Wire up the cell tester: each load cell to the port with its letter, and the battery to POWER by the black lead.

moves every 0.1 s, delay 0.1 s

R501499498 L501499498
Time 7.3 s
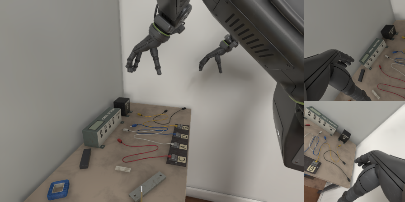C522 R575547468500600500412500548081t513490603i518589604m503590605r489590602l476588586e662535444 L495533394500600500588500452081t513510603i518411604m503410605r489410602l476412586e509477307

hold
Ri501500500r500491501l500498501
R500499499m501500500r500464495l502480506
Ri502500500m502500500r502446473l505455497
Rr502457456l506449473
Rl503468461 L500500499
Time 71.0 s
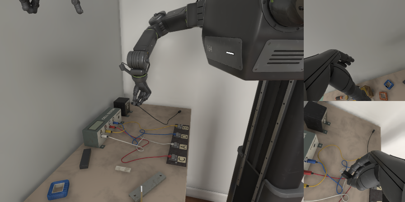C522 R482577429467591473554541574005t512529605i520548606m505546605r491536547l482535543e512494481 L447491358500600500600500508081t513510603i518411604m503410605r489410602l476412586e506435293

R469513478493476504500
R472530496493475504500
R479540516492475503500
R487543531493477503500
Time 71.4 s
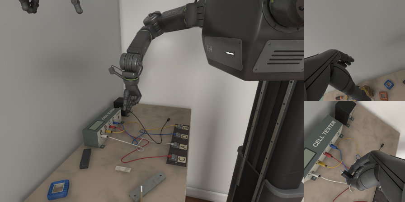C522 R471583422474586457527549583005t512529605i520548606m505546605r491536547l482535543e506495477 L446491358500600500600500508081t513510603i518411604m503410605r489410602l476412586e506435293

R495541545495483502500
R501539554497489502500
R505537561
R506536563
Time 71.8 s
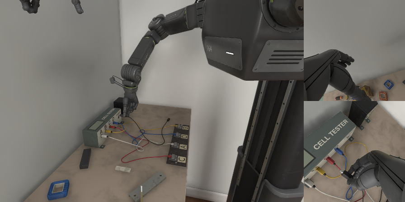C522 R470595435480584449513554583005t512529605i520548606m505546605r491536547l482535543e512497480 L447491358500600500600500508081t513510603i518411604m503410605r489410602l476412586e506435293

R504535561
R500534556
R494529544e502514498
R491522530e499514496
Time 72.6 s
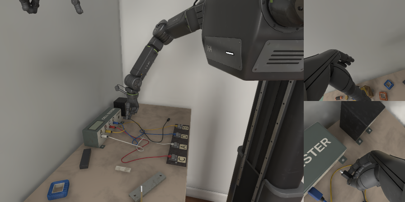C522 R468612461480583449512554583005t512529605i520548606m505546605r491536547l482535543e517503482 L447491358500600500600500508081t513510603i518411604m503410605r489410602l476412586e506435293

hold
R498499501500503499500
R494498502499506498500
R491498502499506498500
R490498501
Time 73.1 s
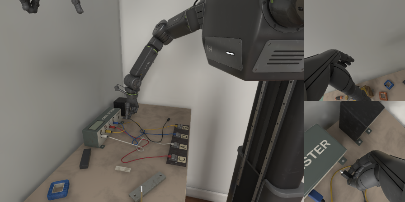C522 R467611461479583449516554582005t512529605i520548606m505546605r491536547l482535543e516504482 L447491358500600500600500508081t513510603i518411604m503410605r489410602l476412586e506435293

R491499501
R492499501
R492499500
R492498499
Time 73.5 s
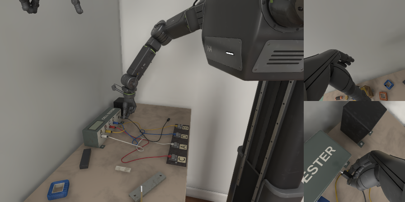C522 R464611462479583449518555582005t512529605i520548606m505546605r491536547l482535543e514504481 L447491358500600500600500508081t513510603i518411604m503410605r489410602l476412586e506435293

hold
hold
hold
hold
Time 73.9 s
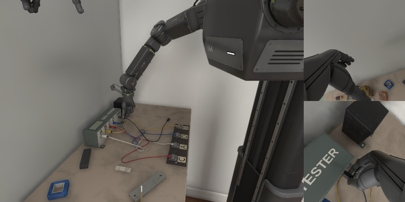C522 R463611462479584449518554582005t511529605i520548606m505546605r491536547l482535543e514504480 L447491358500600500600500508081t513510603i518411604m503410605r489410602l476412586e506435293

R495498499t504521492i498489496m500490495l500500501
R493497499t505529486i496485493m500486492
R491497498t505530485i496484493
R490497498r500501500
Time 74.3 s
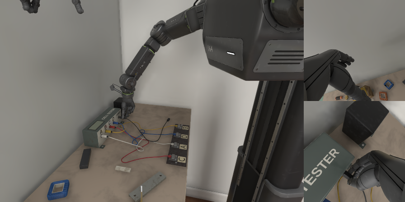C522 R462611462479584449519554582004t510530604i518548606m503546605r491536547l481535543e513505480 L447491358500600500600500508081t513510603i518411604m503410605r489410602l476412586e506435293

R489497498i500483493m502486492l500500499
R488497499
R488498498
R486497498
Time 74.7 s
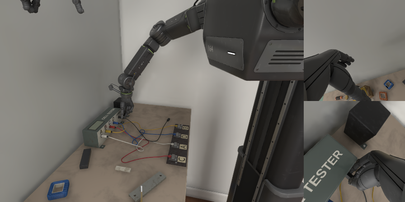C522 R461611462480584449519554582004t510531604i522548606m503546605r492536547l481535543e512505479 L447491358500600500600500508081t513510603i518411604m503410605r489410602l476412586e506435293

R483497498
R481497498
R479497498
R498500498500500501500
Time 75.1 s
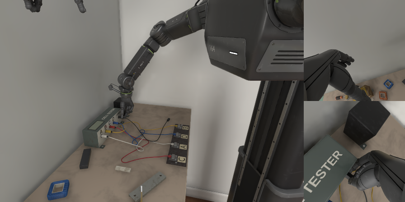C522 R461611462481584449520554582004t510531604i522548606m503546605r492536547l481535542e511505478 L448491358500600500600500508081t513510603i518411604m503410605r489410602l476412586e506435294

R498500498500500502500
hold
hold
hold
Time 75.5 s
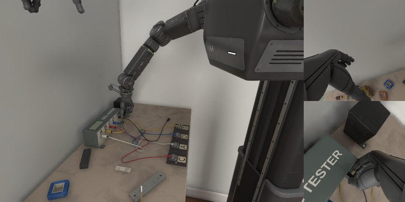C522 R462611462481584449520554582004t511531604i523548606m504546605r492536547l481535542e512505479 L447491358500600500600500508081t513510603i518411604m503410605r489410602l476412586e506435293

hold
R500498498500500503500
R504498498
R505498498
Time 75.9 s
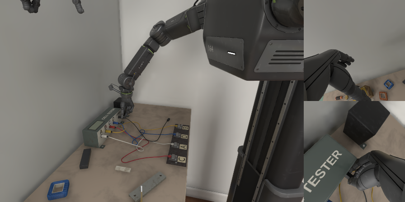C522 R462611462480584449519554582004t511531604i523548606m504546605r492536547l481535542e513505480 L447491358500600500600500508081t513510603i518411604m503410605r489410602l476412586e506435293

hold
hold
hold
R503498498
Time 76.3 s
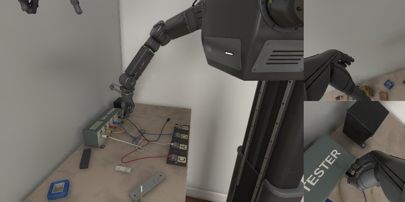C522 R462611462479584449519554582004t513531604i523548606m504545605r492536547l481535542e514504481 L446491358500600500600500508081t513510603i518411604m503410605r489410602l476412586e506435293

hold
Rt503526487i494485493m500488493l500500501
R502499499t501513495i496493496m500497497r500500502l500500502
R502499500t500497500i497504499m501507500r500497505l501499503
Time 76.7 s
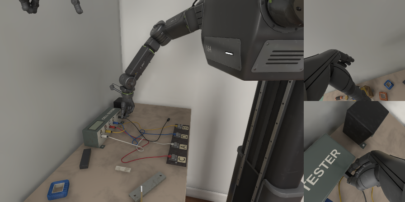C522 R462611462478583449519554582004t513531604i522549606m503545605r491536547l481535543e514504481 L446491358500600500600500508081t513510603i518411604m503410605r489410602l476412586e506435293

Rt500491500i499507499m501511500r500498507l501498504
R505494503t500490501i500507500m501511501
R510488506i499505500m501506501r500500504
R516483509501505500500t500496500i499503500m501503500l500500501
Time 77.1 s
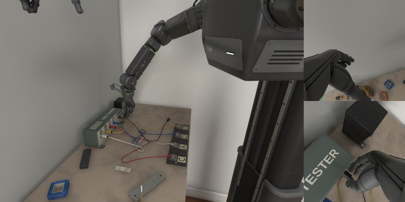C522 R464610463478584449518554582023t513522605i521557605m505557605r492534554l482533547e516503482 L447491358500600500600500508081t513510603i518411604m503410605r489410602l476412586e506435293

R522482509503512499500t500499500i499501500l500500501
R527484507505518498500l500500501
R531488504505522498500l500500501
R533492503505523498500l500500501
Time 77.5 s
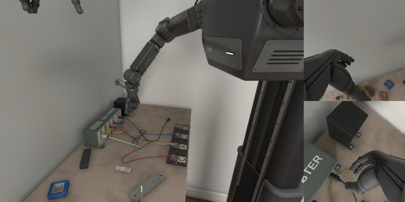C522 R471605466472586457532551580025t513520605i520558605m505558605r492534556l482533548e522500486 L447491358500600500600500508081t513510603i518411604m503410605r489410602l476412586e506435293

R534495502505524497500
R534497501505524497500l501500501
R533499500505524496500
R533499500505524496500
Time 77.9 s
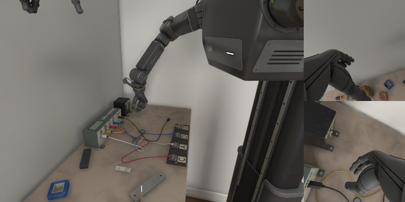C522 R481604467465589470554545571025t513521605i520558605m505558605r492534556l482533549e527499488 L447491358500600500600500508081t513510603i518411604m503410605r489410602l476412586e506435293

R534500500504524496500
R534499500504524496500
R534500500504524495500
R533500500504524495500
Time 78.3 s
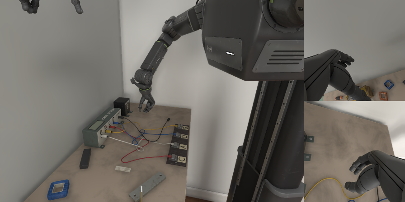C522 R492604467463592485574539555025t513521605i520558605m505558605r492534556l482533549e529499489 L447491358500600500600500508081t513510603i518411604m503410605r489410602l476412586e506435293

R532500500503524494500
R532499500502524494500
R532499500502523494500
R533499500502523494500
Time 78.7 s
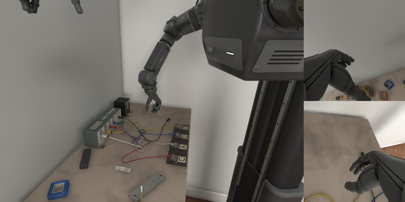C522 R502604468466594497588533534025t513521605i520558605m505558605r492534556l482533549e532498489 L447491358500600500600500508081t513510603i518411604m503410605r489410602l476412586e506435293

R533500500502524494500
R532501501501524494500
R532502501501524494500
R531504501500524494500
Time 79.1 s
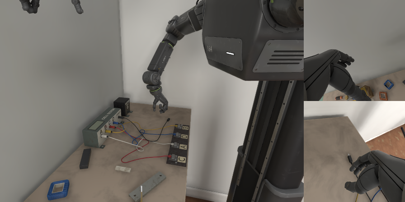C522 R513605468473596507596526510025t513521605i520558605m505558605r492534556l482533549e534498490 L447491358500600500600500508081t513510603i518411604m503410605r489410602l476412586e506435293

R530507501500524494500
R528511501500523494500
R524515501499522495500
R518515500499518496500
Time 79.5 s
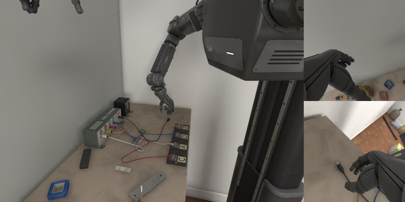C522 R521607469481597512597521487025t513521605i520558605m505558605r492534556l482533549e536498490 L447491358500600500600500508081t513510603i518411604m503410605r489410602l476412586e506435293

R511510500e494503498
hold
R502500499500502500500
hold
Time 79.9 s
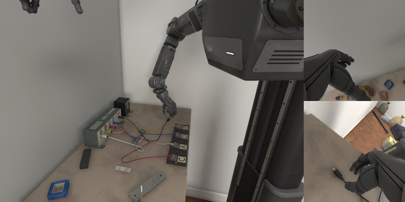C522 R525611469485598513595518474025t513521605i520558605m505558605r492534556l482533549e534499490 L447491358500600500600500508081t513510603i518411604m503410605r489410602l476412586e506435293

hold
R501505504499501495500
R501511508498502491500
R501518510497503487500
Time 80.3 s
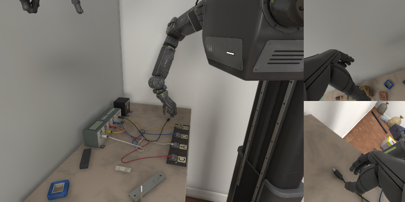C522 R525612470489599513595514473025t513521605i520558605m505558605r492534556l482533549e532500489 L447491358500600500600500508081t513510603i518411604m503410605r489410602l476412586e506435293

R500521509496503486500t500502500i500498500m500498500
R500521505497503489500t500505499m500499500
R500518502t500503500i500498500m500499500
R501512500t500505500i500495500m500496500
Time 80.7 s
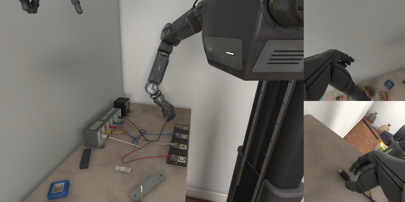C522 R525619473503600509595500470020t513524604i520556605m505557605r492534556l482533549e526507485 L446491358500600500600500508081t513510603i518411604m503410605r489410602l476412586e506435293

Ri500495500
R501502500500500500500t500505500i500495500m500495500
Rt500505500i500494500m500495500
R501500499t500505500i500494500m500495500
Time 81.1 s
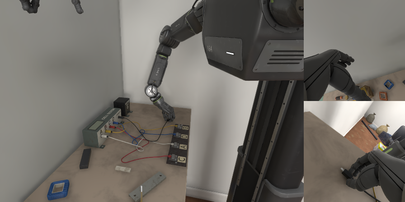C522 R525621473503600509595500469011t513528605i520551606m505551605r492534556l482533549e525509484 L447491358500600500600500508081t513510603i518411604m503410605r489410602l476412586e506435293

Rt500500499i500499499m500495500
Rt500499499m500495500
Rm500495500
Rt500502500i500499500m500501500
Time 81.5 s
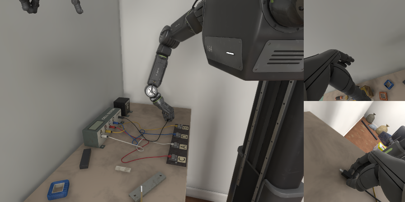C522 R525621473503600509595499469009t513527604i520550605m505547605r492534556l482533549e525509484 L447491358500600500600500508081t513510603i518411604m503410605r489410602l476412586e506435293

Rt500507499i499497500m500499499r500500499
Rt501511497i499495499m499497498r500500497l500500498
Rt501513496i499494498m499495497
R500495500500498501500
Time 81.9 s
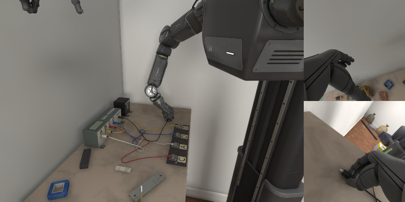C522 R525621473503600509595500469006t513529604i520549605m505546605r492534553l482533548e525509484 L447491358500600500600500508081t513510603i518411604m503410605r489410602l476412586e506435293

R498488501500496501500t501512496i499494498m500495498r500500498l500500498
R494482503500491503500r500500498
R489481505501485505500r500500498l501501498
R484484507501480507500
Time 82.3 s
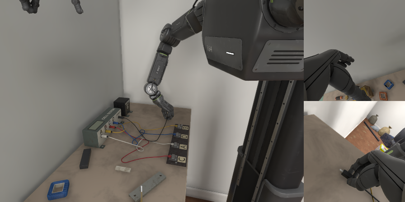C522 R523616474500600509597502477006t513530604i520549605m505546605r492534551l482534546e526505486 L447491358500600500600500508081t513510603i518411604m503410605r489410602l476412586e506435293

R481488508501478508500r500500498l500501498
R479491510500477509500
R478493510500476509500
R478495511499476509500r500501498l500500498
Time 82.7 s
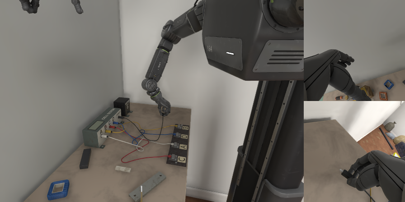C522 R516613477488599507599511503006t513530604i520549605m505546605r492534549l482535544e528503487 L447491358500600500600500508081t513510603i518411604m503410605r489410602l476412586e506435293

R478496511499476508500
R478496511498476508500
R477497511498476508500
R477497511497476508500r500501499l500501500
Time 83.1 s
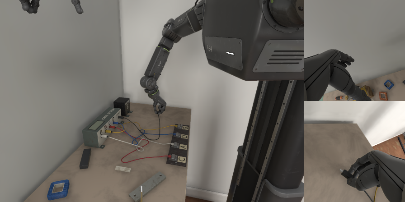C522 R508612481478598501594521529006t513530604i520549605m505546605r492535548l482535542e529501488 L447491358500600500600500508081t513510603i518411604m503410605r489410602l476412586e506435293

R477498512497476508500
R477498512496476508500
R478498512496476508500
R477497512495476507500
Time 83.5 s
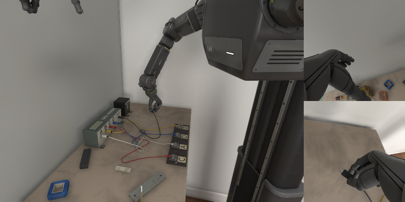C522 R500612485471595490580530551006t513530604i520549605m505546605r492536547l482536542e530500489 L447491358500600500600500508081t513510603i518411604m503410605r489410602l476412586e506435293

R477497512494476507500
R476497512494476506500e498497500
R476498512494476506500
R476498511494476506500
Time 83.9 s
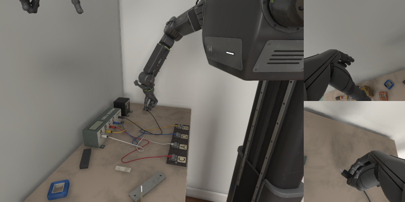C522 R493611488469592477564538567006t513530604i520549605m505546605r492536547l482536542e531499489 L447491358500600500600500508081t513510603i518411604m503410605r489410602l476412586e506435293

R476499511493476505500
R476499511493476505500
R475499510492476504500
R474499509493477504500
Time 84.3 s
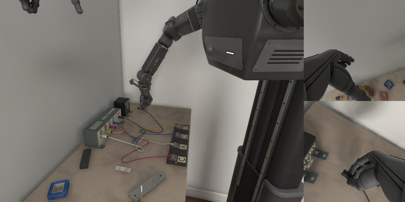C522 R484611492474588460539548578006t513530604i520549605m505546605r492536547l482536542e529499488 L447491358500600500600500508081t513510603i518411604m503410605r489410602l476412586e506435293

R474500508493479503500
R479500505495483503500
hold
hold
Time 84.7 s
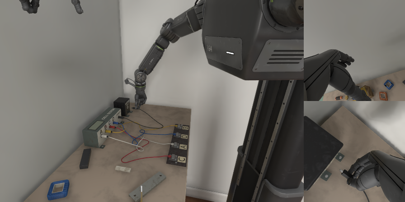C522 R477612494480584450522554581006t513530604i520549605m505546605r492536547l482536542e526501487 L446491358500600500600500508081t513510603i518411604m503410605r489410602l476412586e506435293

R500499500
hold
hold
hold
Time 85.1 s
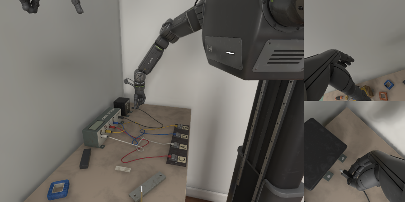C522 R477612494480584449520554581006t513530604i520549605m505546605r492536547l482536542e526502487 L447491358500600500600500508081t513510603i518411604m503410605r489410602l476412586e506435293

hold
hold
R502498499
R503498499
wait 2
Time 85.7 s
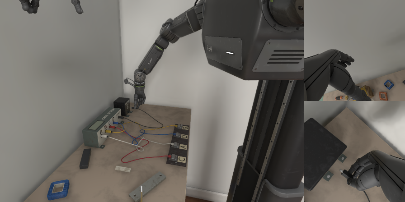C522 R477611494480584449521554581006t513530604i520549605m505546605r492536547l482536542e526502487 L447491358500600500600500508081t513510603i518411604m503410605r489410602l476412586e506435293

hold
R497499499
R493498499
R490498499
R490498500
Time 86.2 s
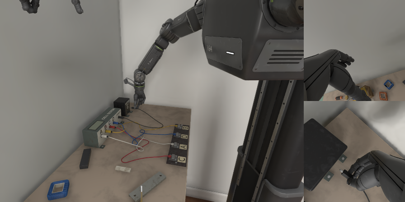C522 R476611494480584449521554581006t513530604i520549605m505546605r492536547l482536542e525502486 L447491358500600500600500508081t513510603i518411604m503410605r489410602l476412586e506435293

R490498501
R491498501
R492499500
R493499500
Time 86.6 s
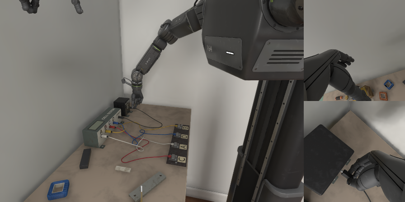C522 R472611495480584449521554581006t512530604i520549605m505546605r492536547l482536542e523503485 L447491358500600500600500508081t513510603i518411604m503410605r489410602l476412586e506435293

R495498499
R496498499500500501500
hold
hold
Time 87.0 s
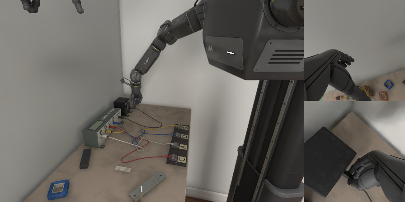C522 R472611495481584449521554581005t511530604i520549605m505547605r492536547l482536542e522504485 L447491358500600500600500508081t513510603i518411604m503410605r489410602l476412586e506435293

hold
R496498498t503519492i498490496m500491495l500499501
R494498498t505527487i497486494m499487493
R492497497t505528487i497485494
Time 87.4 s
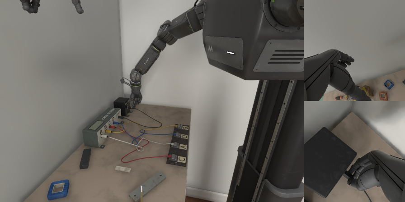C522 R471611495481584449521554581005t511530604i520549605m505546605r492536547l481535543e522504485 L447491358500600500600500508081t513510603i518411604m503410605r489410602l476412586e506435293

R490497497
R488497498t505527487m499486493l501501500
R486497498t505527486i498484493m499485492
R487497498
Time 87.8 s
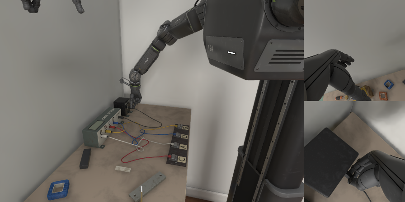C522 R470611495481584449521554581004t511532604i519550606m503546605r492536547l482535543e521504484 L447491358500600500600500508081t513510603i518411604m503410605r489410602l476412586e506435293

R486497498
R485497497
R483497497
R481497496
